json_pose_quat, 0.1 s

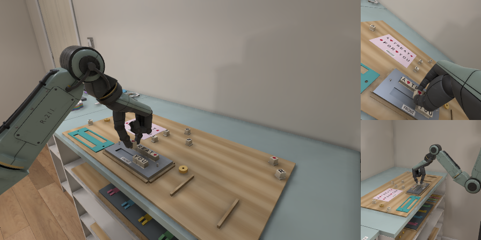R 363 371 936, -4 -5 -100, 59 80 -6, 3, tips 19 40 149, 21 72 151, 8 52 84, -13 49 75. Base. Camera 558 -117 1220, -9 91 -40, 100 10 -1
{"arm": {"position": [0.363, 0.371, 0.936], "rotation": [0.009, -0.312, -0.950, 0.030], "gripper": 0.003, "thumb": [0.019, 0.040, 0.149], "index": [0.021, 0.072, 0.151], "middle": [0.008, 0.052, 0.084], "ring": [-0.013, 0.049, 0.075]}, "base": [0.000, 0.000, 0.000]}

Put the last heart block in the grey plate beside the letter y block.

{"arm": {"position": [0.363, 0.355, 0.922], "rotation": [0.010, -0.335, -0.941, 0.040], "gripper": 0.000, "thumb": [0.020, 0.044, 0.148], "index": [0.022, 0.068, 0.150], "ring": [-0.013, 0.049, 0.074]}}
